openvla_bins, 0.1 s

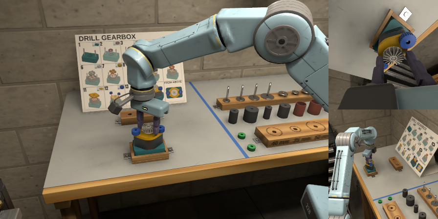R -64 43 731, -4 88 47, 85 28 -45, 43. Base. Camera 506, 1 -87 -50

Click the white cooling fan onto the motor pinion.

127 127 128 128 128 128 183 128 128 128
